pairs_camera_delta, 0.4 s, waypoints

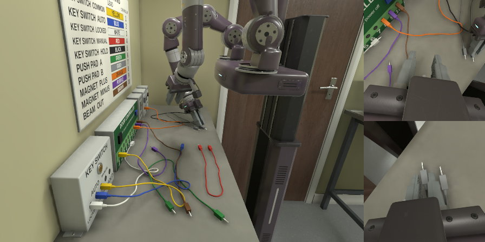R 96 13 1070, 41 91 -7, -68 25 -69, 16. L -36 -85 849, -31 56 76, 87 -16 47, 31. Base. Camera 419, 4 -93 -36

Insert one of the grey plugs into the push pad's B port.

R: position x=+0 y=+5 z=+2 rotation rx=+0.0 ry=+0.0 rz=+0.1 | L: position x=+0 y=+0 z=+0 rotation rx=+0.0 ry=+0.0 rz=+0.0 | base forward=+0 left=+0 turn_left=+0.0
